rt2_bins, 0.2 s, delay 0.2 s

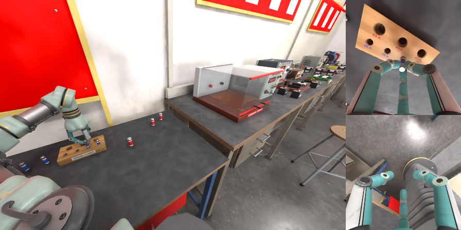R 422 -208 960, 0 -1 -100, -100 3 0, 50, tips 0 -33 146, 29 16 147, -28 17 147. L 167 702 875, 0 0 -100, 75 67 0, 8, tips 0 10 145, 12 -7 145, -10 -6 146. Base. Head 40 30. Camera 102 69 1300, 66 55 -51, 64 -77 0

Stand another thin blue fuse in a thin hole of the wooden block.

0 128 128 128 128 128 128 166 128 128 128 128 128 128 128 128 128 129 128 124 128 128 128 246 128 128 128 128 128 128 128 128 128 128 128 128 128 128
